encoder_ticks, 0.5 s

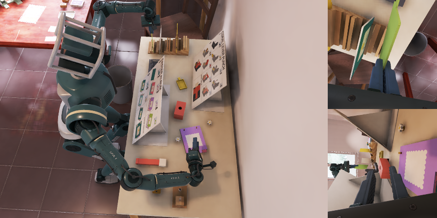R joints 65 52 -81 59 -14 71 -35, 558 -246 94, 16 97 -19, 32 -23 -92, 26. L joints 125 89 -111 109 85 -104 -71, 364 489 180, 4 17 -98, -100 -1 -4, 2. Torso joints 309. Base. Camera 335 -819 1354, 5 53 -85, 100 -7 2
2790,2644,1131,2724,1888,2859,1655,26,3473,3055,788,3289,3016,860,1242,2,309,0,0,2048

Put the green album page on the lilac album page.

2777,2623,1179,2867,1847,2766,1491,26,3576,2944,761,3297,3254,931,1524,0,309,0,0,2048
